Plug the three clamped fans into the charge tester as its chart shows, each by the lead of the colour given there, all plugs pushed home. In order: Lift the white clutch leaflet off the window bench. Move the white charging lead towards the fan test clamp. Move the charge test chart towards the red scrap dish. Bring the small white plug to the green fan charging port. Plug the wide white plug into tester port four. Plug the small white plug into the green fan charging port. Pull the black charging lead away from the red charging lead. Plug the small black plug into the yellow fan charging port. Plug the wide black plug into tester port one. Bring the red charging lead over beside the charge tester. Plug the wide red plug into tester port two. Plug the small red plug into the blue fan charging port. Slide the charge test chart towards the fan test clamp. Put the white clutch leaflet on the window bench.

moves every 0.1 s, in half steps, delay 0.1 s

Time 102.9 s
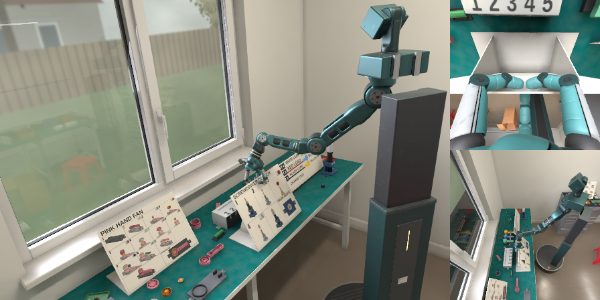C522 R521706626507600494594495533008t500489634i509505634m488507634e595650610

R507496492
R517492485
R523488479i492495494m511493493
R532486472501500503500t500506496i490494492m513493491
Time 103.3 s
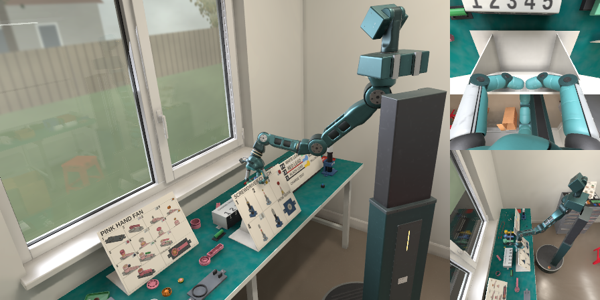C522 R522705624507600494594495533007t500489633i509505634m488507634e596652609

R536484467t500507495i489494491m514492490
R542484465m514492490
R542484465
R542484463m514492490
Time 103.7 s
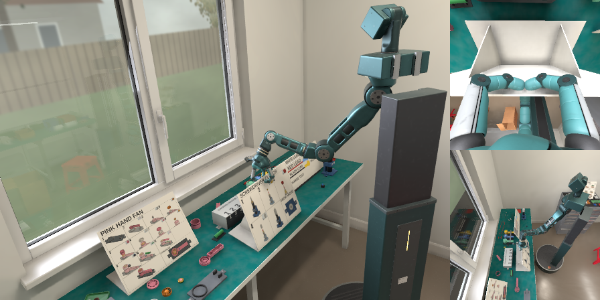C522 R529702619506600495594496533004t500491633i508504633m489507634e603659604

R542484463
R542484463
R542482465
R541478466
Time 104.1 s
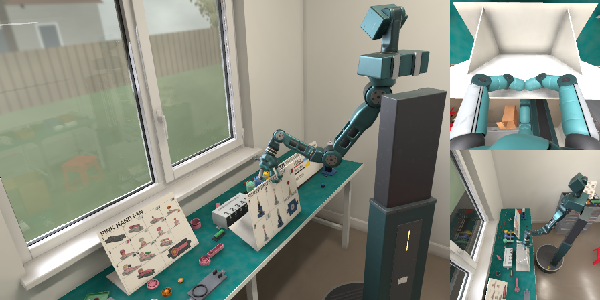C522 R538698611506600495594496533003t500491633i507504633m489506634e610665600

R541476466
R541480466
R543484465
R550492464
